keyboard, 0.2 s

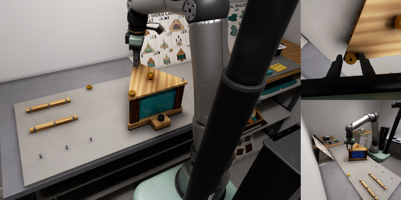R -30 469 833, 0 100 0, -9 0 -100, 39. Base. Camera 660, 4 63 77, 100 -6 0

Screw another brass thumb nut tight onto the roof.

> q26
